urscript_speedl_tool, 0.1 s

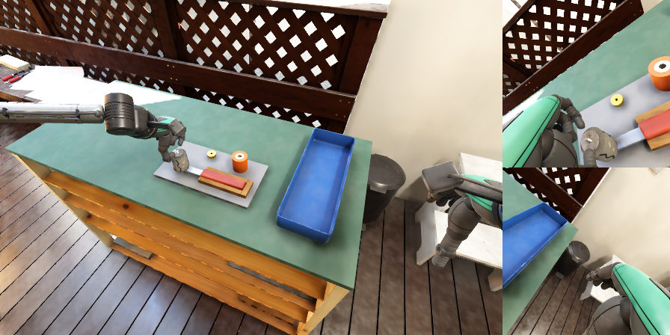R 291 344 190, 0 100 0, 41 0 91, 96, tips 15 -12 123, 21 106 124, 4 106 126, -13 107 122, -28 104 102. L -207 457 481, 0 100 2, -25 2 -97, 18, tips 17 -24 107, 17 -70 108, 6 -43 74, -10 -40 66, -21 -39 59. Base. Camera 541, -1 74 68, 100 1 0

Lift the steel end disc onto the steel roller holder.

speedl(in_tool([0.000, 0.000, 0.000, 0.00, 0.00, 0.00]), a=5) # right
rq_move(0) # right
set_thumb([0.000, 0.000, 0.000]) # right
set_index([0.000, 0.000, 0.000]) # right
set_middle([0.000, 0.000, 0.000]) # right
set_ring([0.000, 0.000, 0.000]) # right
set_little([0.000, 0.000, 0.000]) # right
speedl(in_tool([-0.001, -0.002, 0.038, 0.00, 0.00, 0.00]), a=5) # left
rq_move(209) # left
set_thumb([0.000, 0.000, 0.000]) # left
set_index([0.000, 0.000, 0.000]) # left
set_middle([0.000, 0.000, 0.000]) # left
set_ring([0.000, 0.000, 0.000]) # left
set_little([0.000, 0.000, 0.000]) # left
set_base([0.000, 0.000, 0.00])
